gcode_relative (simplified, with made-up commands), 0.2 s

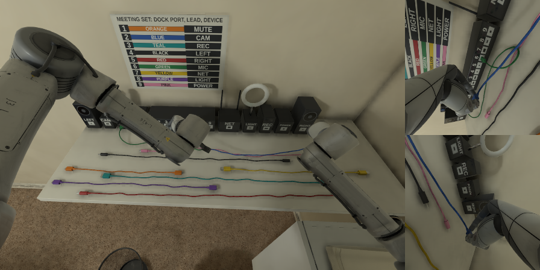R 576 -461 103, 10 -64 -76, 99 15 1, 2, tips 17 38 134, 17 64 136, 7 49 67, -11 46 60. L 612 129 103, 7 64 -76, -99 10 -1, 2, tips 17 -38 133, 17 -64 134, 7 -48 68, -11 -47 60. Base. Head 0 47. Camera 133 -3 633, 68 0 -73, 0 -100 0

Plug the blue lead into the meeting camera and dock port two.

T1 G91 G1 X9.7 Y33.9 Z-0.8 A0.2 B0.0 C3.9 S0.0
T1 M100 (thumb) 0.0 -1.8 1.4
T1 M100 (index) -0.6 2.3 1.5
T2 G91 G1 X7.2 Y15.6 Z0.0 A-0.2 B0.2 C-4.1 S0.0
T2 M100 (thumb) -0.5 2.3 0.6
T2 M100 (index) -0.7 -1.8 1.4
T2 M100 (middle) 0.0 -1.0 -1.0
